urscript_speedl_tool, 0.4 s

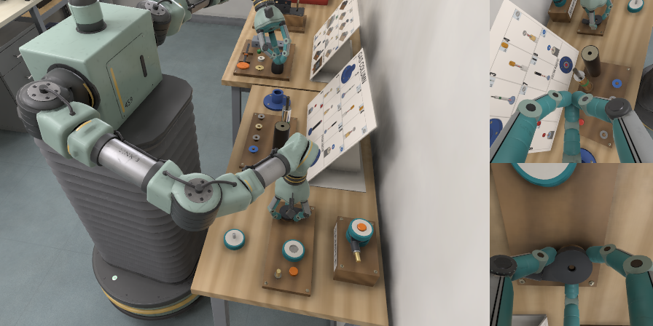R 131 801 572, -1 100 -1, -78 0 62, 40, tips 0 -28 146, 25 14 146, -24 14 146. L 110 525 933, 30 74 -59, -86 -6 -51, 0, tips 0 8 146, 6 -3 147, -7 -3 147. Base. Camera 836, 1 72 69, 100 -1 0

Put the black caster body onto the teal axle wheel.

speedl(in_tool([0.000, 0.001, -0.072, 0.00, 0.00, 0.00]), a=5) # right
rq_move(210) # right
set_thumb([0.000, 0.000, 0.000]) # right
set_index([0.000, 0.000, 0.000]) # right
set_middle([0.000, 0.000, 0.000]) # right
speedl(in_tool([0.000, 0.000, 0.000, 0.00, 0.00, 0.00]), a=5) # left
rq_move(255) # left
set_thumb([0.000, 0.000, 0.000]) # left
set_index([0.000, 0.000, 0.000]) # left
set_middle([0.000, 0.000, 0.000]) # left
set_base([0.000, 0.000, 0.000])
